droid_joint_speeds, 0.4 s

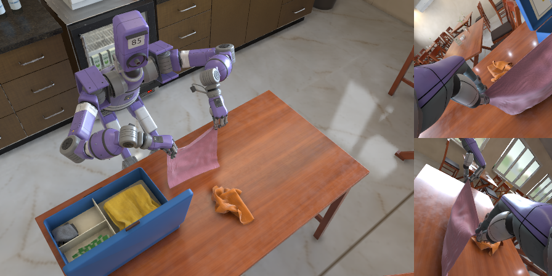R joints 114 46 -51 99 100 -68 -16, 565 -84 231, 13 28 -95, 40 87 30, 0, tips 13 41 126, 22 50 126, 3 48 127, -13 47 122. L joints 142 56 -82 114 74 -73 47, 566 164 232, 13 -4 -99, -96 24 -14, 0, tips 14 -41 125, 22 -50 125, 4 -44 124, -12 -47 121. Torso joints 264. Base. Camera 1401 -586 1486, -49 41 -77, 61 79 3

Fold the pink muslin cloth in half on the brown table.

[-0.16, 0.21, 0.00, 0.46, -0.08, 0.09, 0.20, 1.00, 0.000, 0.000, 0.000, 0.000, 0.000, 0.000, 0.000, 0.000, 0.000, 0.000, 0.000, 0.000, 0.02, 0.18, -0.11, 0.40, -0.02, -0.01, 0.21, 1.00, 0.000, 0.000, 0.000, 0.000, 0.000, 0.000, 0.000, 0.000, 0.000, 0.000, 0.000, 0.000, -0.003, 0.000, 0.000, 0.000]
